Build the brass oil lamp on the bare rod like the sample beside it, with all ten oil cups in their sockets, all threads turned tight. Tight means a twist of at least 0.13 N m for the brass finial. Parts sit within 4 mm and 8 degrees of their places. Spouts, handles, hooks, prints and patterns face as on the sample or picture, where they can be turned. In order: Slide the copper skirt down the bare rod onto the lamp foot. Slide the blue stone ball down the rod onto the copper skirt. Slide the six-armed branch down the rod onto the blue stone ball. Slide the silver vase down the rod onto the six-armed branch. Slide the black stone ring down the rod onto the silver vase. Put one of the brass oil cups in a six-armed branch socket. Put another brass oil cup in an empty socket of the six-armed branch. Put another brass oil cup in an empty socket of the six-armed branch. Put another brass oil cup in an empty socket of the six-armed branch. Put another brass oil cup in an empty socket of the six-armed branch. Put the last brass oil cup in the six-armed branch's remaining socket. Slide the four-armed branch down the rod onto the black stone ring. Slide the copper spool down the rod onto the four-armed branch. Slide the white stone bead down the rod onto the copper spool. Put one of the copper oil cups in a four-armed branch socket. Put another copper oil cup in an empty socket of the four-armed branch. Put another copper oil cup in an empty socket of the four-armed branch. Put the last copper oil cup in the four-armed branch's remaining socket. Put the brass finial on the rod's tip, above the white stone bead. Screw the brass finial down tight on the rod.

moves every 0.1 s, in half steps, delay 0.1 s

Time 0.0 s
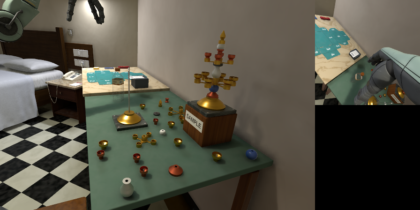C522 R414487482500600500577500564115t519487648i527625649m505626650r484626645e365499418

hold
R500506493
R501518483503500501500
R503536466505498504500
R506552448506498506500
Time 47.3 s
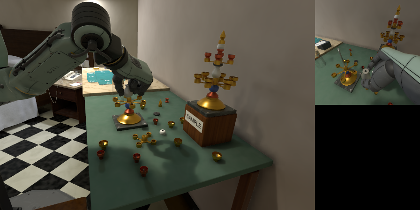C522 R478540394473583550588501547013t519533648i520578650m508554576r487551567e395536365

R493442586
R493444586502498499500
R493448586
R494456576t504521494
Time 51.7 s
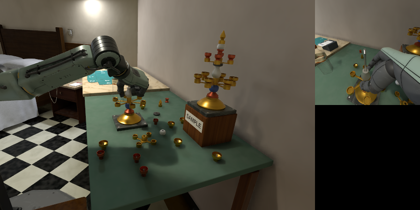C522 R474556425473582551587499549025t520526649i520586650m508552588r487548579e384537366

R500468500r500500501
R500466500
R500474500
R500488500
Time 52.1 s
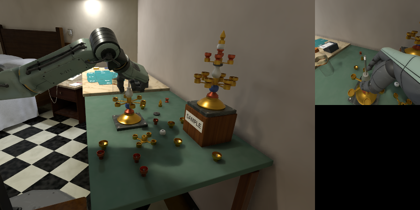C522 R474550425473582551587498549025t520526649i520586650m508552589r487548580e386537366

R500496500
hold
hold
Rt500499500i500502500
Rt500491502i499511502
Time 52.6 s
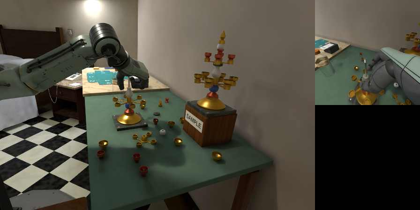C522 R474549425473582551587499549025t520525649i520587650m508553589r487548580e386537366

Rt499478502i499522502
Rt500468500i500531499
Rt500472497i500525497
Ri501515496
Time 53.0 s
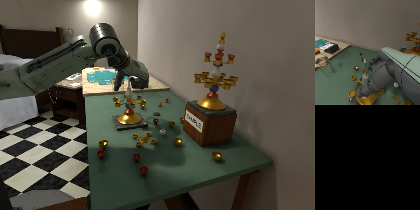C522 R474549425473582551587499549068t519497650i519616651m507553589r487548580e386537366

hold
hold
hold
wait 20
R511490496498498501500t500507501i499490502
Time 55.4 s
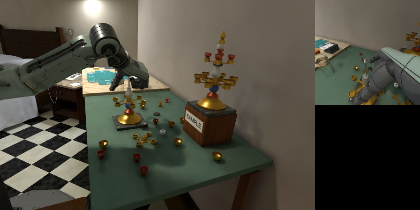C522 R474549425473582551587499549083t519487648i520625648m507553589r487548580e386537366

R528484493496494500500t500511501i499486502
R556496500494490501500t500512500i500485501
R576514515491486501500t500511500i500488500
R577532536490486499500t500510500i500490499
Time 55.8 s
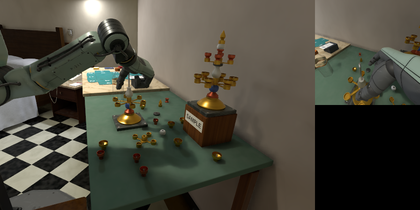C522 R480547424471583547585500553065t519498649i519611650m507553589r487548580e396536368

R564546553492488498500t500510499i500490493
R550554561491490496500t500510495i501490488
R544560562491490493500t501511487i502491484
R538570556493490492500t502511482i502492488
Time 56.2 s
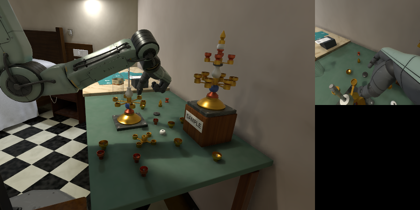C522 R496558436466587537578504562041t520514645i520594640m507553589r487548580e415533374

R531578549495492491500t502508486i501496494
R523584538497492490500t501505493i501496498
R514584524498492489500t500504498
R507566512499494491500i500497499
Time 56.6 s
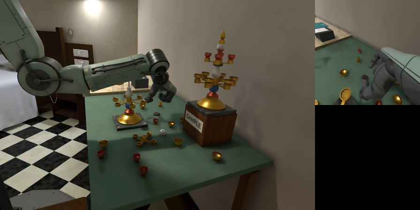C522 R502574445467589531574503567027t522524629i522588631m507553589r487548580e420531377

R501544506i500498500
R499522503501500497500t500502500
R497508499501500497500i500498500
Rt501505498i501494498m501500497r500501497
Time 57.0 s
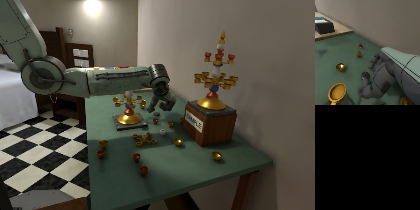C522 R503584447470590530572501570023t522527629i522585630m507553589r487548580e420531378

Rt501500500i500499500m501500500r500501500
R501502502i500502500m500500501r500500501
R502512508t500498501
R501522513
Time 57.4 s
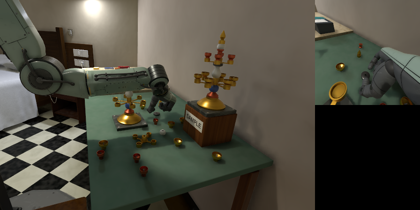C522 R503585447471591530572500570021t522528629i523584630m508553589r487549579e421531378

R500528512
R499524510
R499514505
hold
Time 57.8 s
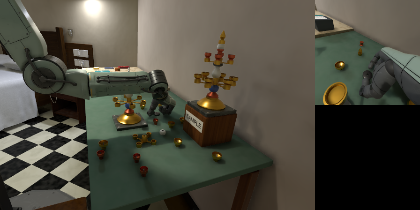C522 R503590450470591530572500570022t522528629i523585630m508553589r487548580e421530379

hold
hold
Rt500504500i500497501
Rt500505500i500496501
Ri501495501
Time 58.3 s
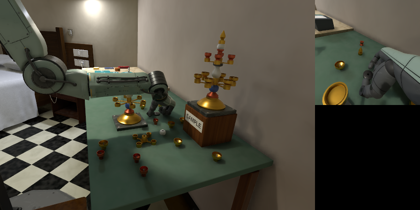C522 R503590450471591530572500570019t522530629i523583631m508553589r487548580e421530379

Rt500503500i501495500
Ri501494500
Rt500497499i500499499
Rt500501498i500497498m500500499r500500499
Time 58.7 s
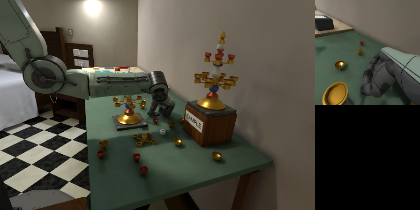C522 R503590450471591530572500570014t522532629i524578632m508553589r487548580e421530379

Rt500505498i500495497m500500496r500500496
Rt500508498i501492497
Rt500507498m500500496r500500496
Rm500500496r500500497
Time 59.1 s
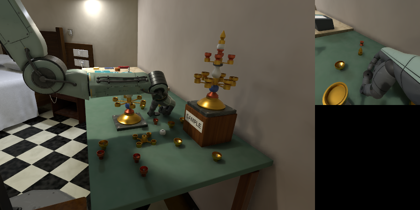C522 R503590450471591530572500570014t523532629i523578631m508553586r487549576e421530379

Rm500500496r500500497
Rm500500496r500500497
Rm500500496r500501497
hold
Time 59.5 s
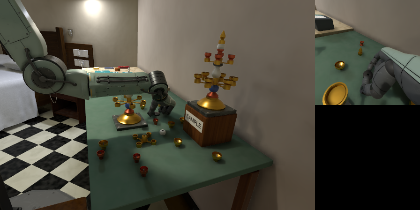C522 R503590450471591530572500570014t523532629i523578631m508553580r487549572e421530379

Rm500500497r500501497
hold
Rm500501498r500501498
hold
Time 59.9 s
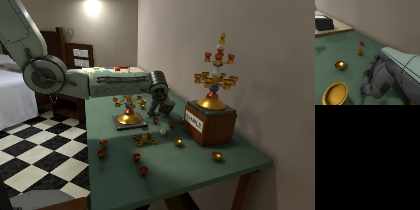C522 R503590450471591530572500570014t523532629i523578631m508553577r487550569e421530379

Rr500502499
hold
R501492497
R500478496499500503500
R497456490500502504500
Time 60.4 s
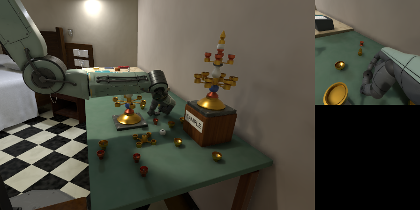C522 R503588449470590530572501570015t523532629i523578631m508554576r487552568e421530379

R495432480499504505500
R489418469499506505500
R484412465499508505500
R477410462499508505500
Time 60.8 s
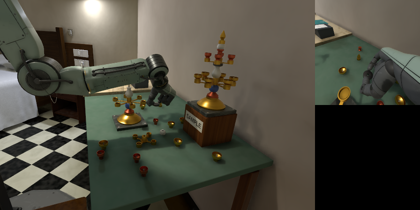C522 R501573444468590531575503567015t523532629i523578631m508554576r487552568e419531377

R475410461499508503500
R469412460501508502500
R468412461501506502500
R465412460500506500500
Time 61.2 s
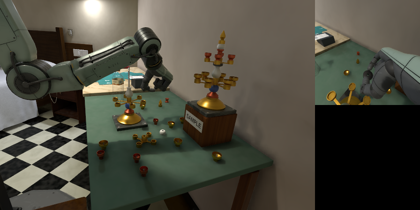C522 R494551435470589533579504561015t523532629i523578631m508554576r487552568e413533373

R462412464499508498500
R456416468499508498500
R447418473501510497500
R441430484501510497500
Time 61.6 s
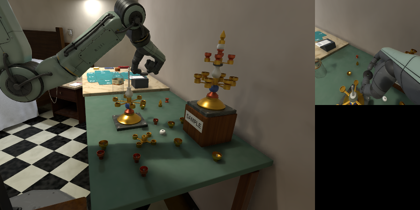C522 R485532427476590536584501554015t523532629i523578631m508554576r487552568e409534371

R436452494501508497500
R444478500500506500500
R464502503498504501500
R483512503498502501500
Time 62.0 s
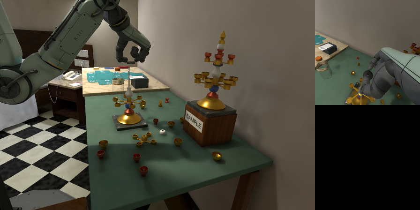C522 R474527427480591536587500549015t523532629i523578631m508554576r487552568e402536370

hold
R500500500501500502500
hold
hold
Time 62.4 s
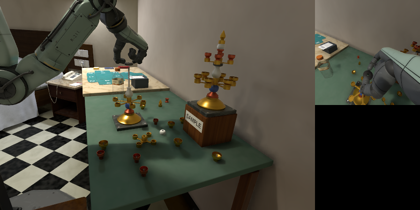C522 R473527427479591537587500549015t523532629i523578631m508554576r487552568e400536370

R500508500
R500514500
R500516500
R500516500
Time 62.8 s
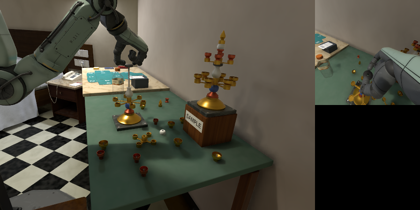C522 R473529427479591537587500549015t523532629i523578631m508554576r487552568e399536370

R500524500
R500534500
R500552500
R500566500
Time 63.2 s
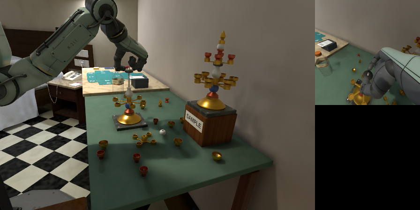C522 R473538427479591537587501549015t523532630i523578631m508554576r487552568e393537368

R500562500
R500550500
R500534500t499507496
R500520500
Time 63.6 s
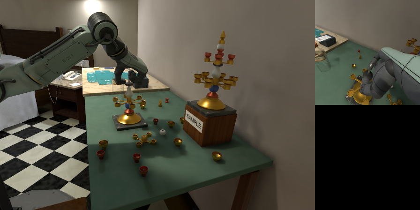C522 R473549427479591537587501549015t522532629i523578631m508554576r487552568e387537366

R500510500
hold
R500502500
hold
Rt499505498i501494498
Rt500502499i501498499
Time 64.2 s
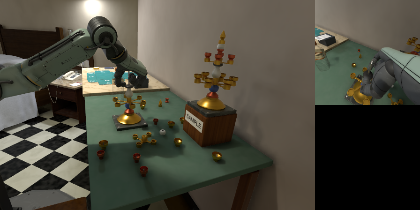C522 R473550427479591537587500549015t522532629i523578631m508554576r487552568e386537366

Rt500499500i500501500
hold
Rt500498500i499501500
Rt500498500i500502500
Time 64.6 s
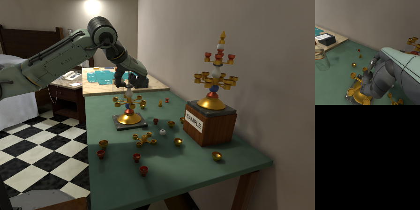C522 R473550427479591537587500549016t522531629i523579631m508554576r487552568e386537366

Rt500497500i499505500m500499504r500498503
Rm500499508r500497507
Rm500498509r500497508
Rm500500507r500499507
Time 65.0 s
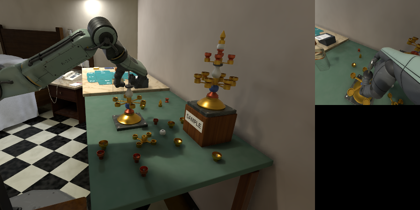C522 R473550427479591537587500549020t522528629i523583631m508553580r487550571e386537366

R500498500m500500505r500500505
R500486500r500500503
R500472500m500500502
R500466500r500500501
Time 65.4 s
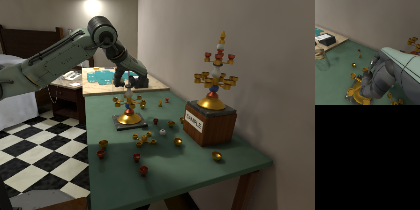C522 R473548427479591537587500549021t522528629i522584631m508552588r487549579e388537367

R500468500
R500480500
hold
hold
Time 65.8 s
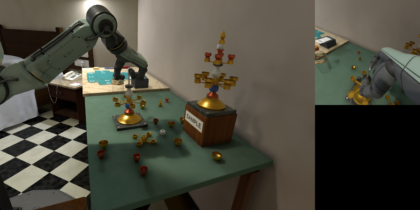C522 R473543427479591537587500549021t522528629i522584631m508552589r487549580e390537367

hold
Rt501498504i499504506
Rt500488515i497517516
Rt501472519i497531517
Rt498467513i499530510
Rt499474503i501521500
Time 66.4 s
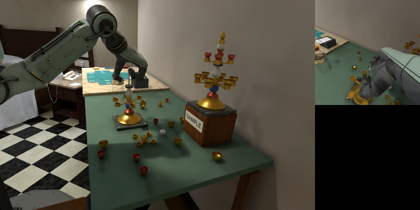C522 R473543427479591537587500549055t523507648i519611649m508552589r487549580e390537367

Rt498488499i501509499
Rt498494498
hold
hold
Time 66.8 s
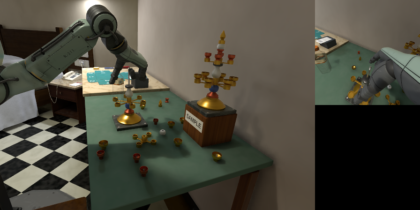C522 R473543427479591537587500549082t520488648i520625648m508552589r487549580e390537367

hold
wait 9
R502498499t500503501i500497501
R510494489497504499500t500506502i499491502
R521492476495506499500t500509501i499488501
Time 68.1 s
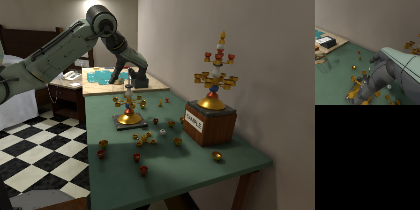C522 R474543427479591537587500549081t519488648i520623649m508552589r487549580e391537367

R538498459493510497500t500510501i500488501
R554508447490514494500t500509500i500490500
R565518438487516494500i500490500
R568526434487516494500t500504498i500490499
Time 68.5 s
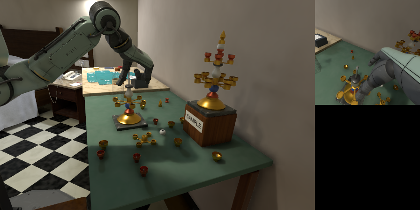C522 R484543417485593532591501541059t519501651i519607650m508552589r487549580e395536368

R568528434487516494500t500503499i500490500
R568530434485516495500t500506500i500490500
R567532432485518495500t500509500i500495500
R567532432485518495500t500510500i500495500
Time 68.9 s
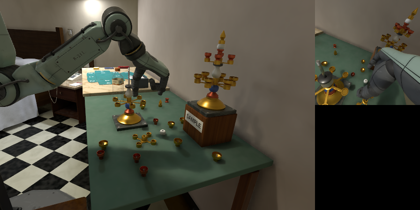C522 R499550402492597525596501529048t519506649i519594650m508552589r487549580e401536368

R568532434484518496500t500510500i500496500
R568532434484518496500t500510500
R569534436483518494500t500501500i500497500
R569536440484520496500t501504499i501493499m500500498r500500498
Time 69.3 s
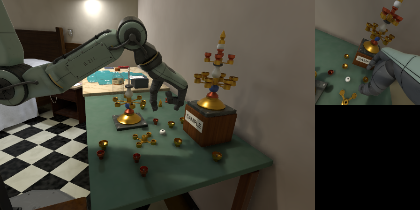C522 R514557387497599515599501516033t519519649i519590650m508552589r487549580e409534367

R574538444484518496500t500501500i499500500m500500501r500499500
R577540450484518496500t500501500i500501500m500500501r500500501
R580542455485516498500t500502500i500503500r500500501
R581542461486516499500i500501500
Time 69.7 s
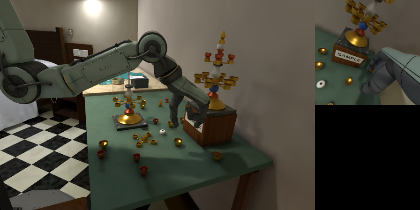C522 R531566374499600504600501502032t519520649i520589650m508552589r487548580e420531366

R578544470486516499500
R569544480486512499500
R548538487487508498500t500501500
R527526495492506498500
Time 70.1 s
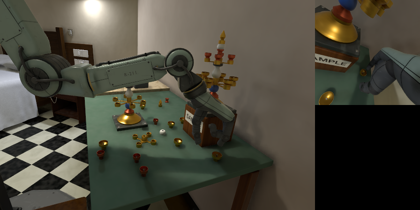C522 R546574368498600495600502493030t520522649i520590650m508552589r487548580e431527367

R512514500496504498500
R503504501
hold
hold
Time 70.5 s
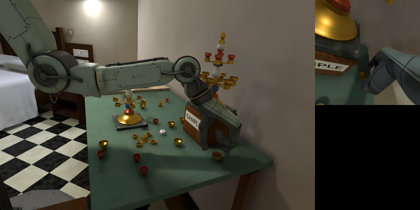C522 R550578367499600491599500490030t520522649i520590650m508552589r487548580e434526368

R504512500t500501500i500499500
R510524501t500505500i500496500
R510528501i500496500
R505526501t500504500i500496500
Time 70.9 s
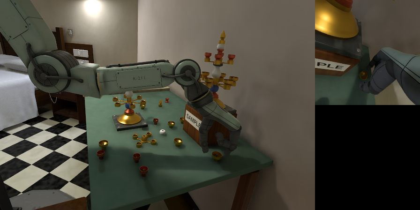C522 R550581367499600491599500490028t520524649i520589650m508552589r487548580e435525368

R502514499t500504500i500496500
R500504500i500496500
Rt499504500i500496500
Rt499504500i500495500
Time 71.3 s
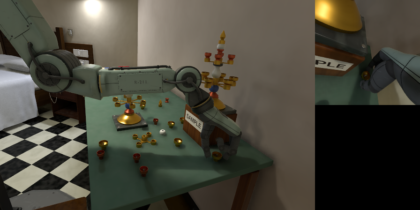C522 R551584367499600491600500490019t520529649i520583650m508552589r487548580e435525368

Rt499504500i500495500
Rt500504500i500495500
Rt500504500i500495500
Rt501503499i501497499
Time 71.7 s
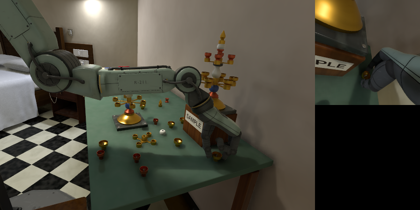C522 R551584367499600491600500490014t519533649i520579650m508552589r487548580e435525368

R497498499t501507498i501494498m500500497r500500497
R490488503t501510497i501491497m500500496r500500496
R479474508
R455464515i501490498m500500496r500500497
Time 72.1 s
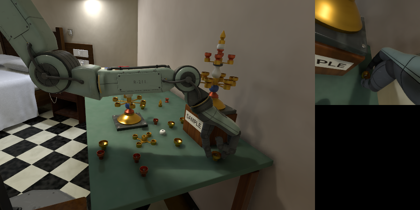C522 R550583367499600491599500490012t519534648i520578650m508552586r487549576e433526368

R432458522m500500496r500500497
R419458527m500500496r500500497
R412460532501502502500m500500496r500501497
R409462535m500500496r500501497
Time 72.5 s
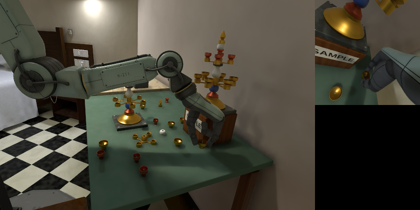C522 R537575371500600491600499490012t519534648i520578650m508552582r487549573e422531369

R410464537501500502500
R412468540t501510498m500501497r500501497
R413470545
R414472551
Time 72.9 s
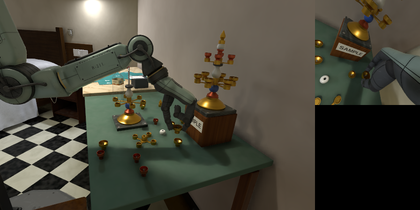C522 R515566381500600492599499489012t519534648i520578650m508553577r487550569e402536369

R416474555m500501499r499502499
R415476557
R415476557
R417476556499498503500
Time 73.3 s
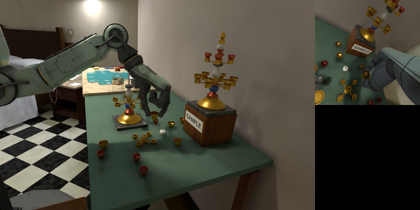C522 R496560392500600492599499489013t519534648i520578650m508554576r486552568e390537368

R417476556
R415478557
R418482558
R424490557
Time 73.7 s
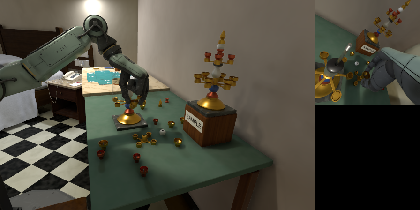C522 R479555403500600491599499490013t519534648i520578650m508554576r486552568e385537365

R433498552
R453508538
R474516523
R490512511
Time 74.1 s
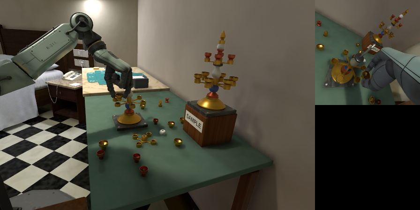C522 R465554413500600491599499490013t519534648i520578650m508554576r486552568e382536361

hold
hold
R500500500
R500502500
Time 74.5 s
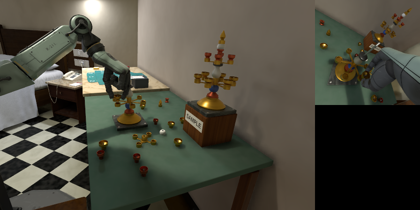C522 R464556414499600491600500490013t519534648i520578650m508554576r486552568e382536361

R498508501
R497514499499500498500
R497516499
R498514501
